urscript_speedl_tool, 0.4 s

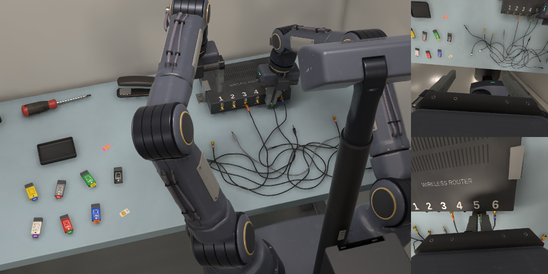R 168 1410 1374, -15 99 -3, 96 15 25, 7. L -43 1099 1102, 0 100 0, 97 0 24, 110. Camera 1446, -1 75 66, 100 1 0

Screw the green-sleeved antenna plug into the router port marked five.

speedl(in_tool([0.000, 0.005, -0.001, 0.73, 0.01, 0.00]), a=5) # right
rq_move(254) # right
speedl(in_tool([0.000, 0.000, 0.000, 0.00, 0.00, 0.00]), a=5) # left
rq_move(0) # left
